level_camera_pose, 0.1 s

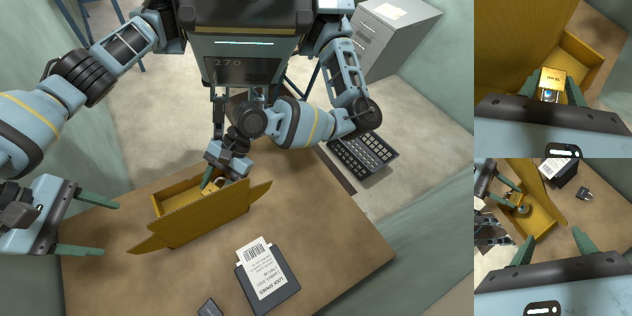R -236 409 80, 58 81 -3, -5 -1 -100, 73. L -49 522 194, -41 72 -56, -81 1 59, 50. Base. Camera 638, 2 87 49, 100 -2 0
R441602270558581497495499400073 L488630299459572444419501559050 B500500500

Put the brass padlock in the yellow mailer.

R441602270557582496495499400073 L477630293450571450429500571040
